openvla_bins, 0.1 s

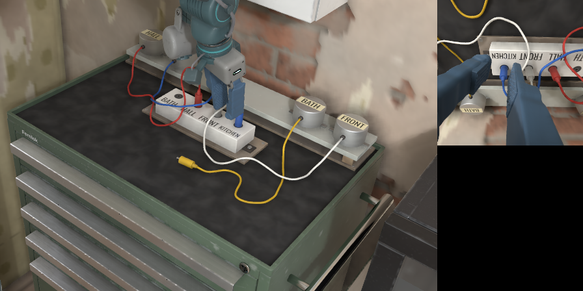R 8 -85 1178, 9 64 77, -61 -57 55, 28. Base. Camera 753, 8 -80 -60

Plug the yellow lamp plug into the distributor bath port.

125 131 123 118 127 145 78 128 128 128
